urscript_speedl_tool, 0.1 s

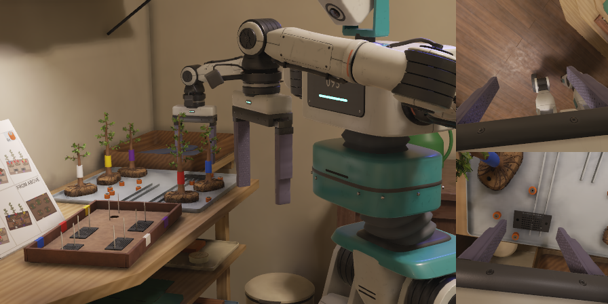R -108 491 2285, 0 100 0, -96 0 30, 93. L 52 328 1277, 0 100 0, -45 0 89, 128. Base. Camera 559, 0 20 98, 100 2 0

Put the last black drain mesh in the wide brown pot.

speedl(in_tool([0.007, 0.003, 0.043, 0.00, 0.00, 0.00]), a=5) # right
rq_move(69) # right
speedl(in_tool([0.000, 0.000, 0.000, 0.00, 0.00, 0.00]), a=5) # left
rq_move(0) # left
set_base([0.000, 0.000, 0.00])
